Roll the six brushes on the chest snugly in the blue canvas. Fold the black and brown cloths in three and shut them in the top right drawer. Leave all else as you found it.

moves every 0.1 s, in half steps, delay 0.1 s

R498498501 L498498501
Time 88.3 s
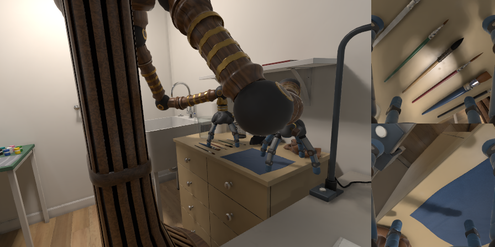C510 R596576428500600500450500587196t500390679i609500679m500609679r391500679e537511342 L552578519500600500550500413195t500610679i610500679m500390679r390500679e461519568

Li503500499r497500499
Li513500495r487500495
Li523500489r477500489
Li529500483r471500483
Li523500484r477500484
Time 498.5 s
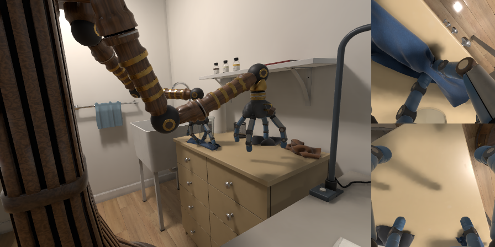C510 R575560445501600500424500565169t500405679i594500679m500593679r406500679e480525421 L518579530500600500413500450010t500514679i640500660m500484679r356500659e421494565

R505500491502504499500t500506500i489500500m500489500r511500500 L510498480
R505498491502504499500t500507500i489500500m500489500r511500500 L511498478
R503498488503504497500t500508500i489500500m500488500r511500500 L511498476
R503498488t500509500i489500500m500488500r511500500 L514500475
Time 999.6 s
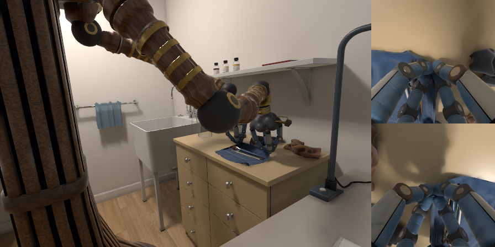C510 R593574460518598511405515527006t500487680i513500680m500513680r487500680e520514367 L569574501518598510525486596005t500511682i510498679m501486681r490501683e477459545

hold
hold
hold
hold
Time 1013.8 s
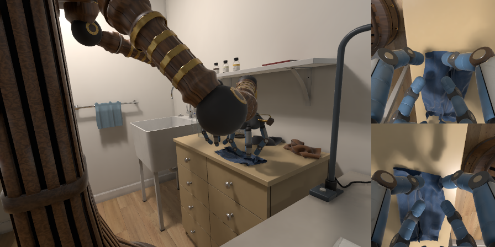C510 R564570445501600500403501526048t500467679i534500679m500534679r466500679e518512351 L538570489500600500526500597047t500533679i534500679m500466679r466500679e469457555

R500500508503500497500t500502499i497500499m500497499r503500499 L506500495501500496500t500498499i495500498m500504498r505500498
R500500508504500495500t500505498i492500497m500491497r508500497 L509500492504500493500t500499500i498500500m500501500r502500500
R499500510504500493500t500503500i497500500m500496500r504500500 L511500491504500493500t500497500i496500500m500504500r504500500
R499502510505500491500t500503501i498500501m500497501r503500501 L511502491504500493500t500496499i496500499m500504499r504500499
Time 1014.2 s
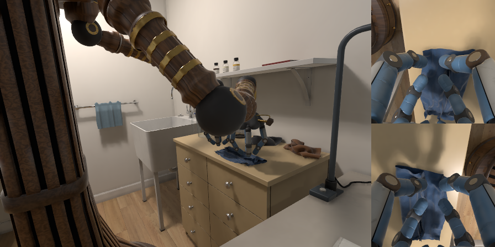C510 R564571447504600503403503526030t500475678i525500677m500524677r476500678e517512351 L541570488504600502526497596035t500527679i527500679m500472679r473500679e471456553

R501504511505500491500t500502501i498500501m500499501r501500501 L511504491505500491500t500499500i498500500m500501500r502500500
R502506509505500491500t500501499i498500499m500498499r502500499 L509506490505500491500t500501500i499500500m499500500r501500500
R500506508505500491500t500505498i493500497m500493497r507500497 L508508494505500491500t500497500i496500499m500504499r504500499
R498508508505500491500t500501500i500500501m500499500r501500500 L506508493505500491500t500499500i498500500m500501500r501500500
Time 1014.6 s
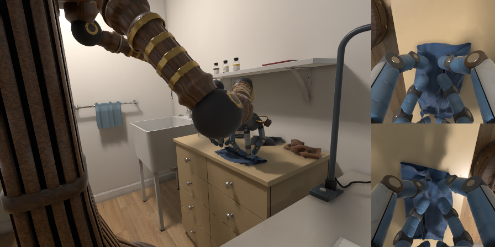C510 R565572449509599506404508526026t500477678i523500678m500523678r478500678e515514350 L544572486509599505526493596031t500525678i524500679m500475678r476500679e473457551

R498510506505500491500t500502500i497500499m500497499r503500499 L504508495505500491500i498500499m500501500r502500499
R497510503504500493500t500504498i494500497m500494497r506500497 L501510496505500491500t500497499i494500498m500505498r506500498
R498510501504500495500t500499501i501500501m500502501r497500501 L499512498502500492500t500501500i500501500m500499500r499500500
R496512501502500494500 L498514499t500498499i497500499m500503499r503500499
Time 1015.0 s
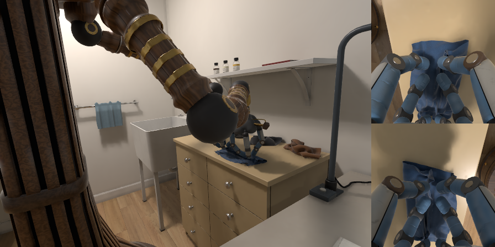C510 R566575450515598509404512526017t500481677i518500676m500517676r483500676e512516349 L545574485516598509525488596024t500522678i519500677m500479677r481500677e473458550

R496516501 L498516501501500498500t500495498i494500497m500506497r506500497
R498518501 L498518501t500493497i491500496m500509496r509500496
R498518499r499500501 L498518501
R498516499m500501501 L498518501t500504503i508500504m500494504r492500504
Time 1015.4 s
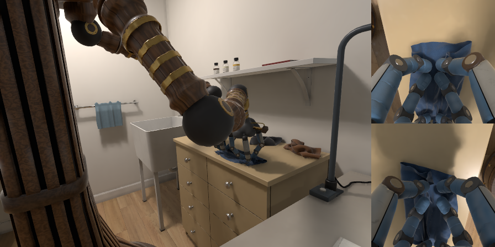C510 R565578450517598509405514526025t500478679i522500679m500522678r477500678e510517349 L545578485516598509525487596013t500517676i513500674m500485674r486500674e473461549

R498512499 L498514501
R498508501 L498510501t500505503e504502493
R496504501
Li503500501m500498501
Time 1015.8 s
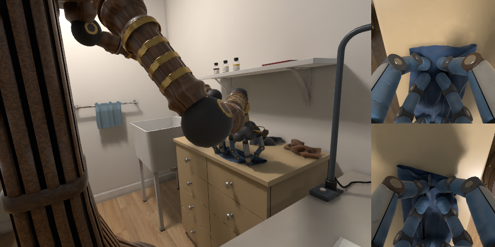C510 R566581450517598509405514526025t500478679i522500679m500522679r477500679e510517349 L545581485516598509525487596023t500522679i520500678m500479678r478500679e473462548

Li503500501m500498501
Rm501502501 Lm500497501
R499502502t500497500i504501501m501505501r498500500 Lt500503500i506500501m500494501r497500500
R502502501499500504500t500491500i511502501m501512501r492500500 L499500504499500504500t500508500i513500501m500487501r492500500
R504502499496500507500t500489500i516501501m501517501r490500500 L498500506496500507500t500511500i518500501m500482501r489500500
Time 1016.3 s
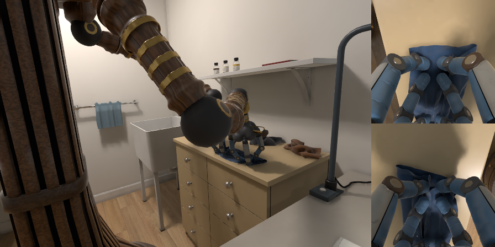C510 R566581450515598509404513526030t500474679i523500678m500524678r475500679e510517349 L545581486515598509525488596030t500526679i524500678m500476678r475500679e474462548

R504502499496500507500i517501501m501517501 L500500506496500507500t500508500i518500502m500483502
R504500501i515500502m501515502r495500500 L500500506i514500502m500486502
R504500499498500501500i512500502m500512502 L498500506499500502500i511500502
R503502497498500501500 L498502506497500503500i508501502
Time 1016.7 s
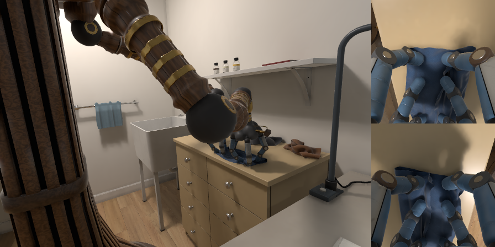C510 R567581450512599507404510526051t500466679i536502678m501537677r467500679e513515351 L546581487512599506526491596052t500534679i538499678m500462678r467500679e473461548

R503502497499500504500t500503499i501499501m499501501r504500499 L498502508t500497499i500501500m499500500r504500499
R505502497t500506498i494498499m499494499r509500497 L498502508499500502500t500494498i493501498m500508498r508500497
Rt500509497i489498497m499488497r513500495 L498502506t500492497i488501496m500513496r512500495
hold
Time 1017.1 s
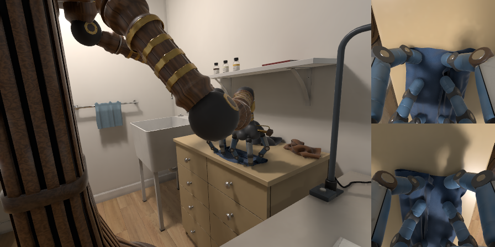C510 R568581449510599506404508526041t500472677i532500676m500533677r474500676e514515352 L546581488510599505526492596041t500528677i533500676m500467677r473500676e473462548

Rr505500498 Lt500496499i493500498m500507498
Rt500500501i499500501m500499501r500500501 Lt500499500i499500501m500501500r500500501
Rt500498501i502500502m500503502r497500502 Lt500501501i502500502m500498502r497500502
Rt500498501i503500502m500504502r496500502 Lt500502501i504500502m500496502
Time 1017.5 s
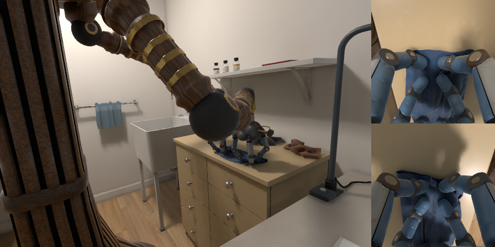C510 R568581449510599506404508526033t500475677i527500675m500527676r478500675e514515352 L546581488510599505526492596032t500525676i528500675m500473675r478500675e473462548

Rt500499501i503500502r497500502 Lt500502502i503500502m500496502r497500502
Rt500499501m500502501
Ri503500501m500502501r498500501 Lt500501501i502500501m500498501r497500502
Rm500502501r499500501 Lr498500501
R498498499t500502500i499500500m500499500r502500500 Lt500498500i498500500m500502500r502500500
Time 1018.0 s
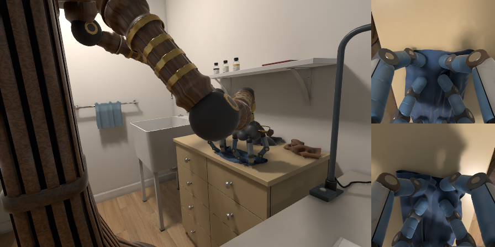C510 R568581449510599506404508526038t500473678i530500677m500530677r474500677e514515352 L546581488510599505526492596039t500527678i531500677m500469677r473500678e473462548

R498494499t500505498i495500498m500495498r507500497 L498494501t500495498i494500498m500507498r507500497
R496488499498500501500t500506497i492500497m500492497r509500496 L496488501499500502500t500493497i491500497m500509497r510500496
R494484500t500503499i495500499m500495499r505500498 L494482498t500496498i495500498m500506498r506500498
R494484500499500502500t500493502i504500503m500503503r490500503 L494482498498500501500t500500501i499500500m500501500r500500501
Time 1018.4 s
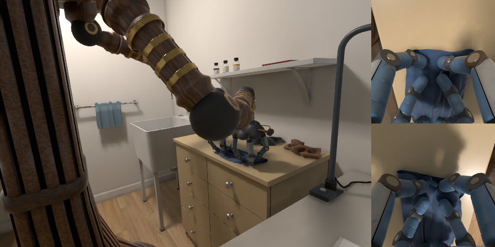C510 R568580449509599505404508526028t500478676i524500675m500525675r481500675e515514352 L546580488509599505526493596027t500522676i525500675m500475675r481500675e473461549

R494484498499500504500t500492503i506500504r489500504 L492484500497500503500t500508503i506500504m500494504r489500504
R493486496 L490488499497500503500t500508503
R491490495497500503500 L490492499497500503500
R490494493496500505500 L485494500498500506500
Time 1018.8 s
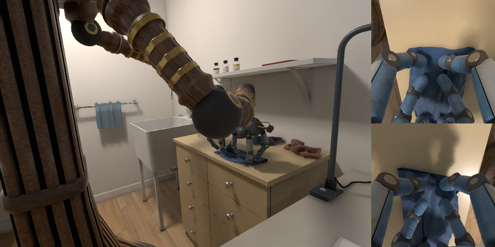C510 R567577448507600504404506526039t500471678i529500679m500529678r471500678e516513352 L544577487507600503526495596038t500529679i530500679m500471679r472500678e472460550

R490496491496500505500 L482496503498500506500
R489496488497500503500 L480496503497500503500
R488496484497500503500 L476496503497500503500
R486496483496500505500 L476496505496500505500
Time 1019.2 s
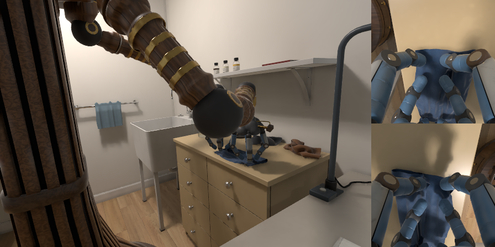C510 R565576446504600502403503526039t500470679i529500679m500529678r471500678e516513351 L541576488504600501526498597039t500530679i530500679m500471679r471500678e470460552

R488498484498500506500 L476498505e496496507
R489498486499500504500 L478500504499500504500
R491498487 L482498505499500504500
R492498491498500501500 L487498502
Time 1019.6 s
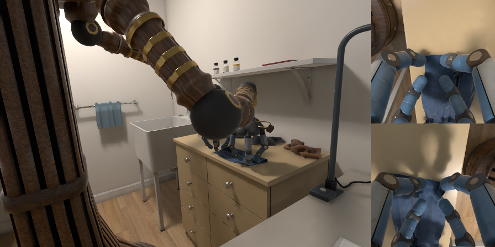C510 R563576442501600501403501526039t500470679i529500679m500529678r471500678e515514349 L536576489500600500526500597039t500530679i530500679m500471679r471500678e469459554

R495498496 L493498502
hold
hold
hold
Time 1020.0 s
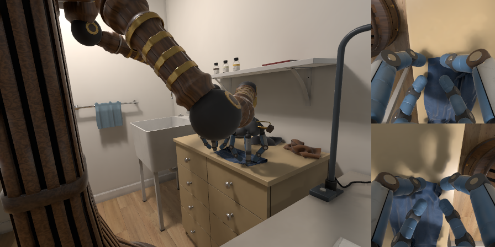C510 R562576442500600500403500526039t500470679i529500679m500529678r471500678e515513349 L535576489500600500526500597039t500530679i530500679m500471679r471500678e469459555

R498502499 L496502499
R496504499 L496504499
R496508501 L498508499
R498510501 L498510501
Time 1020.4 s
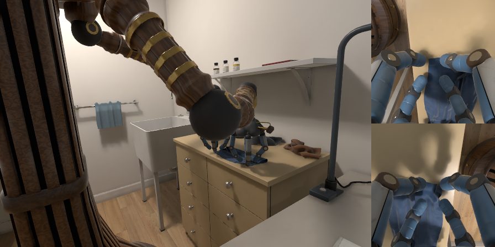C510 R562578441500600500403500526039t500470679i529500679m500529678r471500678e514514349 L535577489500600500526500597039t500530679i530500679m500471679r471500678e469460554

R498512501 L498512501
R496510501 L498512499
R496510501 L498512499
R498510501 L498512499
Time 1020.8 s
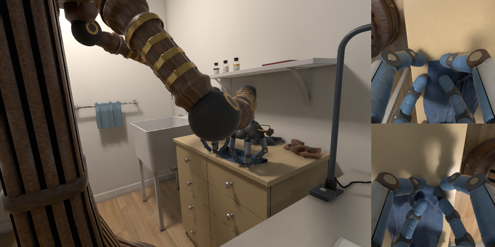C510 R562581442500600500403500526039t500470679i529500679m500529678r471500678e514514349 L535580489500600500526500597039t500530679i530500679m500471679r471500678e469462553

R498510501 L498508501
R498506501 L498506501
hold
hold
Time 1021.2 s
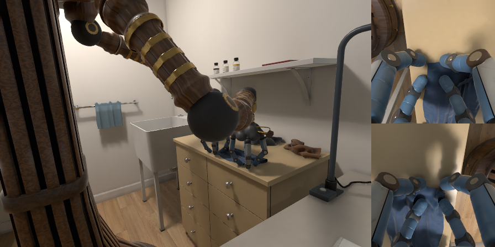C510 R562581442500600500403500526039t500470679i529500679m500529678r471500678e513514349 L535581489500600500526500597039t500529679i530500679m500471679r471500678e469463553

R498504501t500504500i496500500m500496500r504500500 L498502499t500495500i495500500m500505500r504500500
R497504503 L500502500
R499504504t500504500i495500500 L502504499t500495500i495500500m500505500r504500500
R499504504t500504500i496500500m500496500r504500500 Lt500495500i495500500m500506500r505500500
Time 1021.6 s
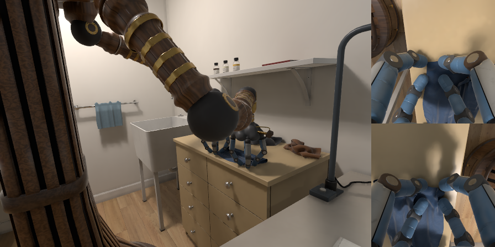C510 R562581442500600500403500526032t500474678i526500679m500526678r475500678e514514350 L536581488500600500526500597030t500524679i526500679m500475679r474500679e469463553

R499504504t500504501i496500501m500496501r503500501 L500502500t500495500i495500500m500505500
R499504504t500504501i496500501r503500501 L502504501t500495500i495500500m500505500r504500500
R499504504t500505500i495500500m500496500r504500500 L502504499t500495500i495500500m500506500r505500500
Rt500506500i494500500m500495500r505500500 Lt500495500i495500500
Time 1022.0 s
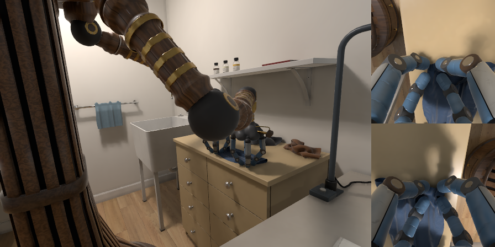C510 R563581443500600500403500526021t500481679i520500679m500521679r479500679e514514350 L537581488500600500526500597016t500517679i519500679m501482679r479500679e469463552

R496504505t500506500i494500500m500495500r505500500 L501502498t500495500i495500500m499505500r505500500
R496504505t500505500i495500500m500495500r505500500 Lt500495500i495500500m499506500r505500500
R497504503t500506500i494500500m499495500r505500500 L500502500t500495500i495500500m499505500r505500500
R497502503t500506500i494500500m499495500r505500500 L500500500t500495500i495500500m500506500r505500500
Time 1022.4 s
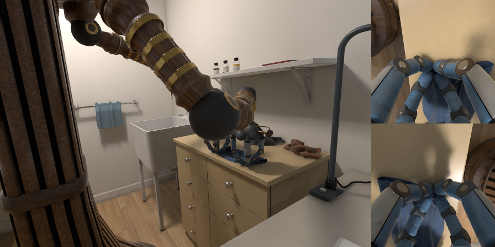C510 R563581444500600500403500526008t500488679i514500679m500515679r484501679e515514351 L537581488500600500526500597004t500512679i514500679m500488679r484499679e470463552

Rt500505500i495500500m500495500r505499500 L500500500t500495500i494500500m500506500r505501500
R498500501t500506500i494500500m500494500r506499500 L500500500t500494500i494500500m500507500r506501500
Rt500507499i493500500m500493499r507499499 Li492500499m499509500r507501499
Rt500509499i491500500m500492499r503499498 L498502501t500497498i490500500m499509499r504501498
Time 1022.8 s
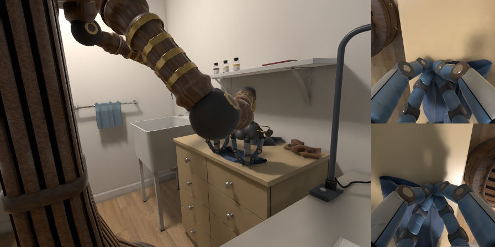C510 R563581444500600500403500526004t500490682i512500681m499513681r486501681e515514351 L538581488500600500526500597001t500511682i512500682m501490682r485499681e470463552

Rt500509498i490500498m501490499 Lt500496497i489500498m499506498r506501497
Rt500509497m501490497r508498497 Lt500490495i490499493m500510494r511501494
Rt500512493i487500493m501487492r513499495 Lt500486494i486500489m502516491r516500492
Rt500516491i481500490m501484488r517499492 L498506499t500484492i483500487m502518490r518500490
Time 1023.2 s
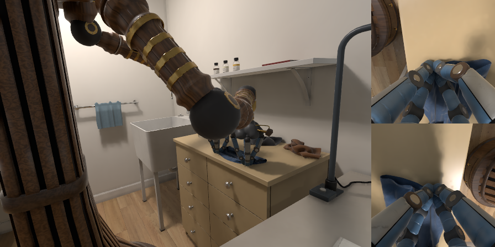C510 R563580444500600500403500526000t500491683i510501683m499510682r488501681e515514351 L537580488500600500526500597000t500509681i511499682m498491682r486499681e470462552

Rt500517492i479500490m502483489r518499491
Rm501483490r516500491
Rt500515492
Rt500516492
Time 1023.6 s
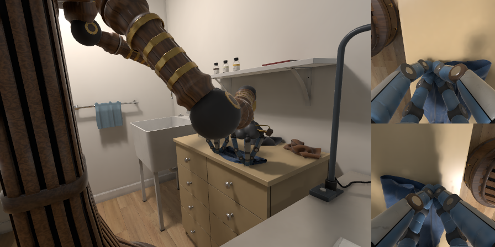C510 R563580444501600500403501526000t500491683i509501683m498511681r489500681e515514351 L537580488500600500526500597000t500509681i510499681m498491682r486499681e470463552

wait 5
R496504501 L498502499
R496500501 L498498499
R496496501 L499494498i483501490
R496490501 L499488498
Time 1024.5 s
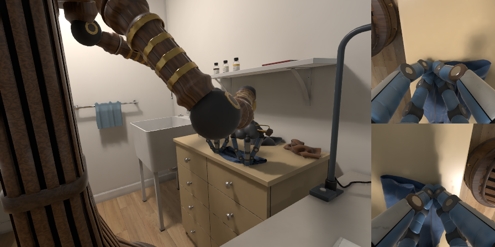C510 R563580444500600500403500526000t500491683i510502684m499511681r489500681e515514351 L538580488500600500526500597000t500509681i511499681m498491683r486498681e470462552

R496484501 L498482499
R498482501 L498482499e506484502
R499482502 L498484499e506488500
R499482502 L500484500
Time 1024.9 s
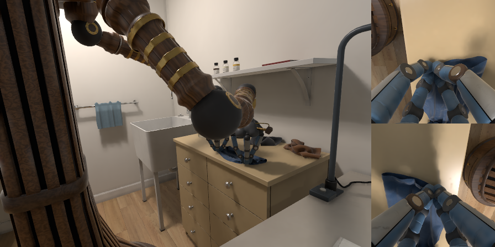C510 R562577444500600500403500526000t500491683i510502684m499511681r489500681e516514351 L538577488500600500526500597000t500509681i510499681m498491683r486498681e470460553

R499482502 L501482502
R499484502 L499482502
R499484502t500506497i494498497m501495497r504500498 L499482502
R499482502t500503496i496498495 L499484502
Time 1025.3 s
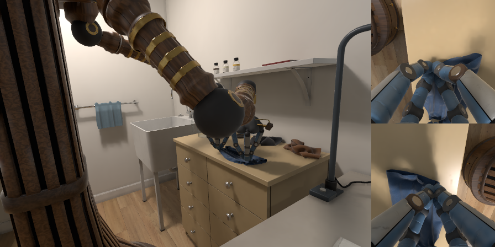C510 R563574445500600500403500526000t500491683i510502684m499511681r489500681e517513351 L538573488500600500526500597000t500509681i510499681m498491683r486498681e470458554

R499484502 L499486502
R499486502 L499486502
R499490502t500505496i494500496m501494497 L499488502
R499492502t500506496i492500495m501493496r507501496 L499492502
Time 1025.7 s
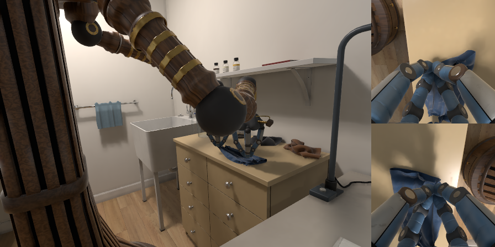C510 R564571445500600500403500526002t500489681i512501682m499511681r488499681e518512351 L539570488500600500526500597000t500509681i510499681m498491683r486498681e470456554

Ri491500495m501492496
Rt500507496i490500495m500491495r508501496
R498498499i490500495
Rr508502496
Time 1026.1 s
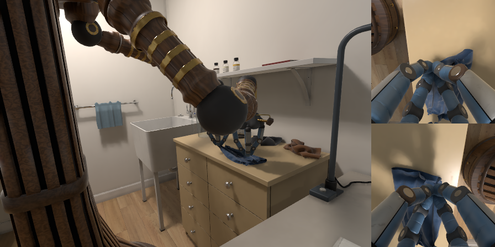C510 R564570445500600500403500526002t500490681i511501681m499511681r488500680e519512352 L539570488500600500526500597000t500509681i510499681m498491683r486498681e470456554

hold
Ri491499495r507502496
Rt500506496
Rm501492496
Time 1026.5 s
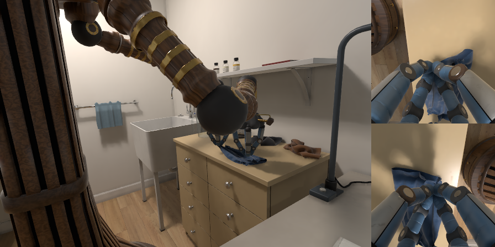C510 R564570445500600500403500526002t500490681i511501681m499511681r488500680e519512352 L539570488500600500526500597000t500509681i510499681m498491683r486498681e470456554

Ri491500495
hold
Rr506503496
hold
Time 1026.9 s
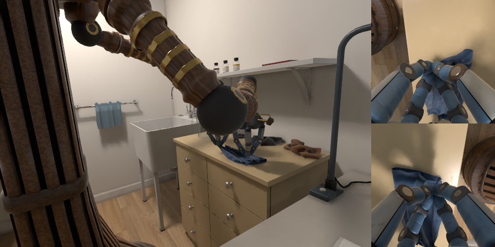C510 R564570445500600500403500526002t500489680i511500681m499511681r488500680e519512352 L539570488500600500526500597000t500509681i510499681m498491683r486498681e470456554

Rt500506497i492499495
Rt500505497
Rr506502497
hold
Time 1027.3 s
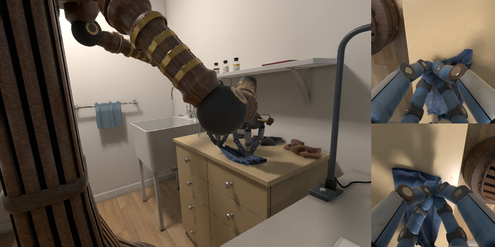C510 R564570445500600500403500526002t500489680i511500681m500511681r488500679e519512352 L539570488500600500526500597000t500509681i510499681m498491683r486498681e470456554

Rm501493496
Ri492500496
Rt500505497
hold
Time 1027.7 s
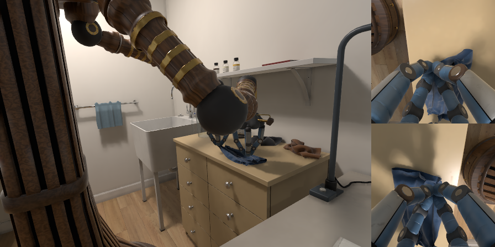C510 R564570445500600500403500526002t500489680i512500681m500511680r488500679e519512352 L539570488500600500526500597000t500509681i510498681m498491683r486498681e470456554

Rm501493496
Rr505502497
hold
Ri493499496
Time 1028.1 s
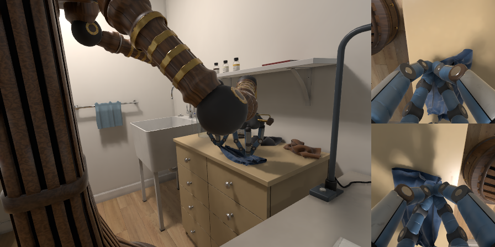C510 R564570445500600500403500526002t500489680i511500681m500511680r488500679e519512352 L539570488500600500526500597000t500508681i510498681m498491683r486498681e470456554

Rm501494496r505501497
Rt500504497
hold
hold
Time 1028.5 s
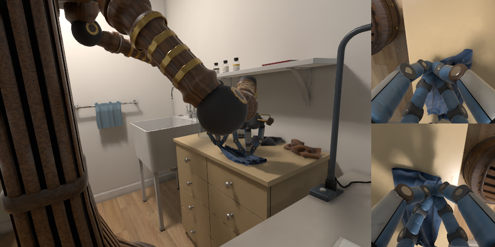C510 R564570445500600500403500526002t500489679i511500680m500511679r488500679e519512352 L539570488500600500526500597000t500508681i510498681m498491683r486498681e470456554

Rm500494497r505502498
hold
hold
hold
hold
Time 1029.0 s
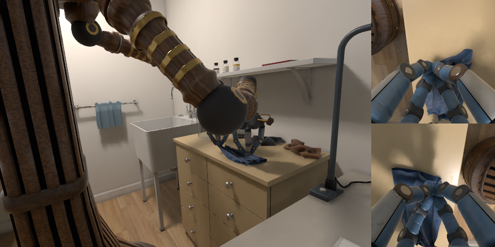C510 R564570445500600500403500526003t500489679i511500680m499511680r488500679e519512352 L539570488500600500526500597000t500508681i510498681m498491683r486498681e470456554

Ri494500496
hold
Rr504501497
hold
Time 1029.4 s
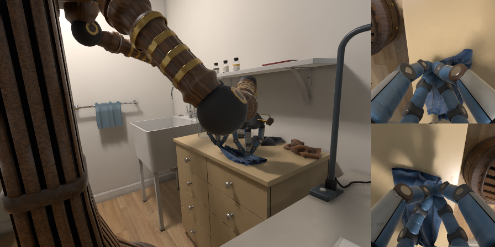C510 R564570445500600500403500526002t500489679i512500680m499511680r488500679e519512352 L539570488500600500526500597000t500508681i510498681m498491683r486498681e470456554

Rm501494497
hold
Rt500503498
hold
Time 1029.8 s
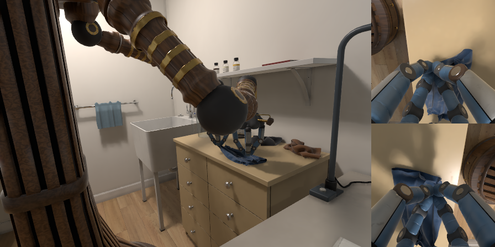C510 R564570445500600500403500526002t500489679i512500680m499511680r488500678e519512352 L539570488500600500526500597000t500508681i510498681m498491683r486498681e470456554

hold
hold
Rt500500499i499500499m500500499r498501500
Rr498501500
Rr498501500
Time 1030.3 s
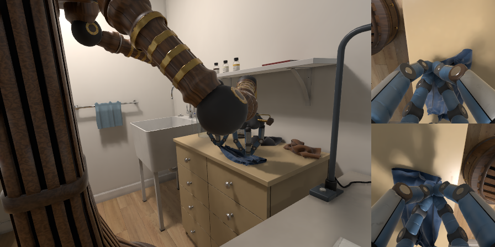C510 R564570445500600500403500526004t500488679i512500680m499512679r486500678e519512352 L539570488500600500526500597000t500508681i510498681m498491683r486498681e470456554

Rt500500499r499501501
Rm501498500r499501501
Rt500499500i498499500
Rt500494500i502499499m501503499r502501499
Ri502500499m501503499r503500499
Rt500496500
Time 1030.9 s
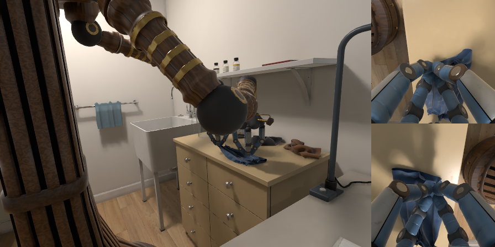C510 R564570445500600500403500526011t500483678i513499679m500513679r485501679e519512352 L539570488500600500526500597000t500508681i510498681m498491683r486498681e470456554

Rt500496500i503501500m501503500r503500500
Rt500499500i505500500m500505500r501500500
R496500501t500494500i510500500m500510500r489500500
R494502500t500490500i514500500m500514500r483500500
